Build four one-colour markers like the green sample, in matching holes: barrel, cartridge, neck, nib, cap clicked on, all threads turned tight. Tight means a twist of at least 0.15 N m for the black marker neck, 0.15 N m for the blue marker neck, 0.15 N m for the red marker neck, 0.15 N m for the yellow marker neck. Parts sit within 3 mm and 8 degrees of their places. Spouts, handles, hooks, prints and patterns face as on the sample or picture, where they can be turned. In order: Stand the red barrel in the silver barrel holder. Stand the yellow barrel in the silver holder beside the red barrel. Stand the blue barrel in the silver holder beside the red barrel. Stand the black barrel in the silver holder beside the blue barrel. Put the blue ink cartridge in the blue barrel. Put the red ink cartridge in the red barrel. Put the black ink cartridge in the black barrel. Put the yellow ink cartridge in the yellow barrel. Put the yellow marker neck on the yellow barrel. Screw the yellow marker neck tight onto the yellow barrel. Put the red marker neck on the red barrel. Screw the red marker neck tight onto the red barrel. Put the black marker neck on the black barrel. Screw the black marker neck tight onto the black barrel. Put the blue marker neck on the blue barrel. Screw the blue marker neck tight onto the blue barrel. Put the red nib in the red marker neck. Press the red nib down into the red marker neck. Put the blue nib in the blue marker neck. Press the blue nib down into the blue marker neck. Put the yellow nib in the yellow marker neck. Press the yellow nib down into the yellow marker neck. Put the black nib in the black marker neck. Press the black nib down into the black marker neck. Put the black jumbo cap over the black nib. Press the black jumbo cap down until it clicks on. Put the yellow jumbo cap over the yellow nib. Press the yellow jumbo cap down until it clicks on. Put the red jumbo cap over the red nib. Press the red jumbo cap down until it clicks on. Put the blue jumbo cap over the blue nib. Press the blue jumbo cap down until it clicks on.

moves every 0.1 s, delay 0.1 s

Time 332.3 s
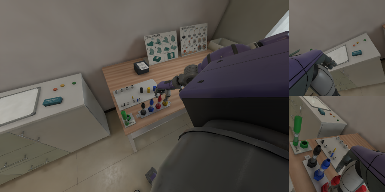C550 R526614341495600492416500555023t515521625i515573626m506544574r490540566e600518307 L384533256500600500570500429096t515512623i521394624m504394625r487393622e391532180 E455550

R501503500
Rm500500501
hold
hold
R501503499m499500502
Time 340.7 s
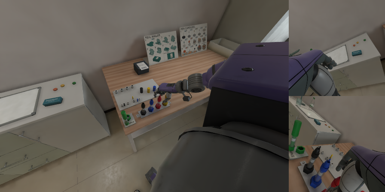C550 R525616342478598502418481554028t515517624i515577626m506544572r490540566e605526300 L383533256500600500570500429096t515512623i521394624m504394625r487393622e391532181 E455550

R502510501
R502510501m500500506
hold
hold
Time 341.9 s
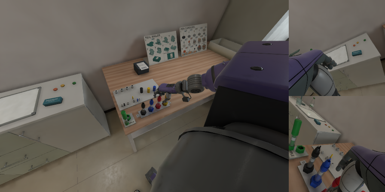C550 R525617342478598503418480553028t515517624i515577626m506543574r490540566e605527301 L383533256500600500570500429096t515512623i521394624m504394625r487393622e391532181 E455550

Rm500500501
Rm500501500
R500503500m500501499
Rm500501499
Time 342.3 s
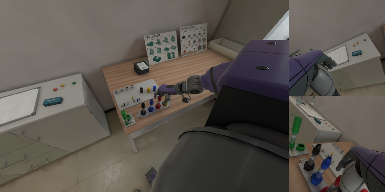C550 R526619342479598502418481554028t515517624i515577626m506543579r490540566e605529301 L383533256500600500570500429096t515512623i521394624m504394625r487393622e391532181 E455550

Rm500500499
hold
R501501498m500499499
R501499496m500499498
R500496497
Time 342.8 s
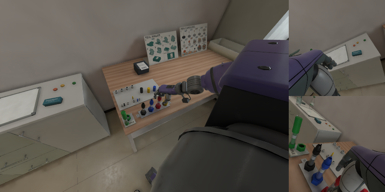C550 R526619341479598502418481554028t515517624i515577626m506543577r490540566e605529301 L383533256500600500570500429096t515512623i521394624m504394625r487393622e391532180 E455550

R500494498
R500494500m500500498
R500495500m500501499
hold
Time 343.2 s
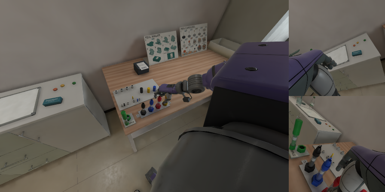C550 R526616341479598501418482554028t515517624i515577626m506543575r490540566e605527300 L383533256500600500570500429096t515512623i521394624m504394625r487393622e391532180 E455550

hold
R500500500
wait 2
R500497500
R500493500
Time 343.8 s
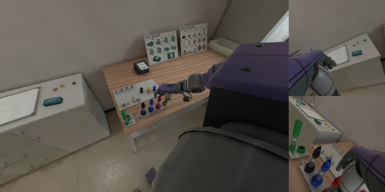C550 R526616341479598501418482554028t515517624i515577626m506544574r490540566e605526300 L383533256500600500570500429096t515512623i521394624m504394625r487393622e391532180 E455550

R500491500
R500490500
R500488500
R500486499
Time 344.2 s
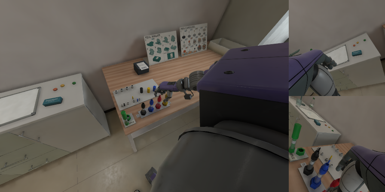C550 R526612341479598501418482554028t515517624i515577626m506544574r490540566e605522300 L383533256500600500570500429096t515512623i521394624m504394625r487393622e391532180 E455550

R500486500
R500488501
R499492503500500496500
R499495506499501492500
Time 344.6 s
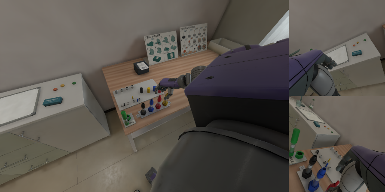C550 R526606341480598501418483554028t515517624i515577626m506544574r490540566e604516300 L383533256500600500570500429096t515512623i521394624m504394625r487393622e391532180 E455550

R499497508499501490500
R499497508499500490500
R499498507500500491500
R499499506500500492500
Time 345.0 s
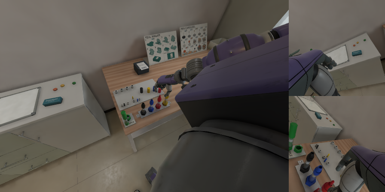C550 R526604344495600500416496555028t515517624i515577626m506544574r490540566e600511304 L383533256500600500570500429096t515512623i521394624m504394625r487393622e391532180 E455550

hold
R500500501
R500500501500500500500
hold
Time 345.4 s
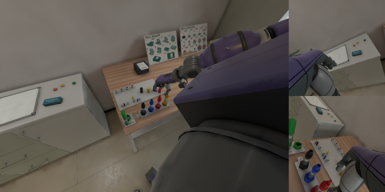C550 R526604345500600500416500555028t515517624i515577626m506544574r490540566e599510306 L383533256500600500570500429096t515512623i521394624m504394625r487393622e391532180 E455550

hold
R500502497499500502500
R501504494498500505500
R502509493498500507500
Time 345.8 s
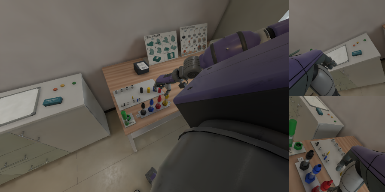C550 R526605344498600499416499555028t515517624i515577626m506544574r490540566e599510306 L383533256500600500570500429096t515512623i521394624m504394625r487393622e391532180 E455550

R502513493498500508500
R501516494499500507500
R500517496499500504500
R500516499
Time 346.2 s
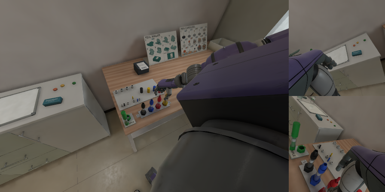C550 R526611342487599497417491555028t515517624i515577626m506544574r490540566e601514305 L383533256500600500570500429096t515512623i521394624m504394625r487393622e391532180 E455550

R500513500
R500507500
hold
hold
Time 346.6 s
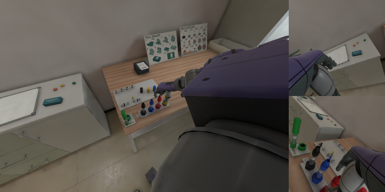C550 R526615341487599496417491555028t515517624i515577626m506544574r490540566e601520306 L383533256500600500570500429096t515512623i521394624m504394625r487393622e391532180 E455550

hold
R500501500
R500502500500500501500
R500503500
R500503500
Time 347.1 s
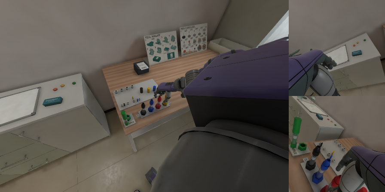C550 R526616341486599496417491555028t515517624i515577626m506544574r490540566e601520306 L383533256500600500570500429096t515512623i521394624m504394625r487393622e391532180 E455550

R500503500
R501503500
R501504500
R501505500
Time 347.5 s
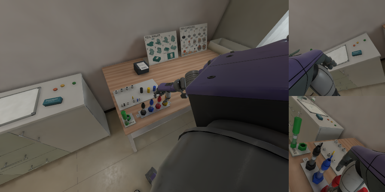C550 R526616341486599496417490555028t515517624i515577626m506544573r490540566e601521306 L383533256500600500570500429096t515512623i521394624m504394625r487393622e391532180 E455550

R501506500500500499500m500500502
R502507500
R502508500
R502509500m500500504
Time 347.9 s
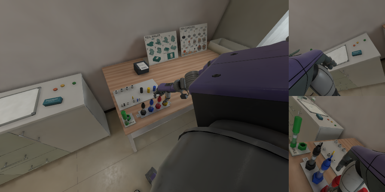C550 R526617342486599497417490554028t515517624i515577626m506543571r490540566e602522306 L383533256500600500570500429096t515512623i521394624m504394625r487393622e391532181 E455550

R502509499
R503510499m500501505
R503511500m500501506
R503511500
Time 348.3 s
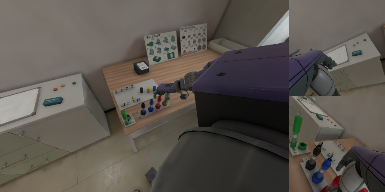C550 R525617342486599498417489554028t515517624i515577626m506544571r490540566e602523306 L383533256500600500570500429096t515512623i521394624m504394625r487393622e391532181 E455550

R503511500m500500508
hold
Rm500500509
hold
R504510500t500503500i500496500m499501506
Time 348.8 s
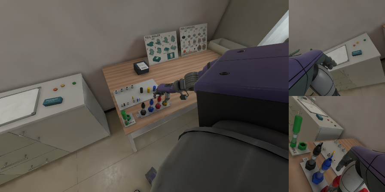C550 R525618342485599498417489554028t515517624i515577626m507543571r490540566e602524306 L383533256500600500570500429096t515512623i521394624m504394625r487393622e391532181 E455550

R504507500t500508500i500490500m499501503
R503503500t500512500i500488500
R502497500t500504500i500496499m500500502
R501490500t501508499i501492498m500500499r500500497
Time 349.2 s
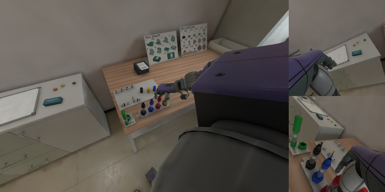C550 R526617341486599498417490554018t515524624i515569626m506543572r490540566e602523305 L383533256500600500570500429096t515512623i521394624m504394625r487393622e391532180 E455550

R498484500500502500500t501508498i501491497m500500497
R493482502500505499500i501491498r500500497
R481483508500508498500t499498501i499503501m500500502r500500502
R467486514500510497500t499496501i499505502
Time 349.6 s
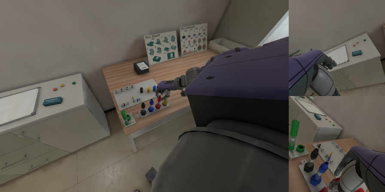C550 R525611342487599498419491558004t516533623i516559623m506543571r490540563e602519304 L383533256500600500570500429096t515512623i521394624m504394625r487393622e391532180 E455550

R457492518500511497500t500501500i500500501m500500501r500500501
R454499520501511497500t500500501i500501500m500500501r500500501
R453504520501511497500
R454507519500511497500t499498501i499502501
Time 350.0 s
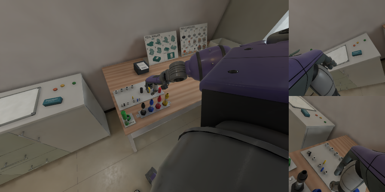C550 R508608349491600499429494570006t516531624i516562625m506543573r490540565e595529315 L383533256500600500570500429096t515512623i521394624m504394625r487393622e391532180 E455550

R459514517500512497500
R468523513501512497500
R482532507501511497500
R494537502500510497500e474516511
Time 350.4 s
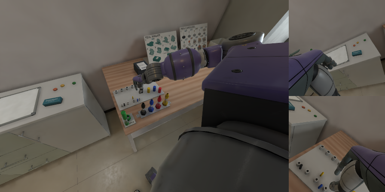C550 R491614357496600500442497581009t515530625i515564626m506543574r490540566e577538329 L383533256500600500570500429096t515512623i521394624m504394625r487393622e391532180 E455550

R500531500500508497500
R501522500500506498500
R501513500
R500504500500501500500
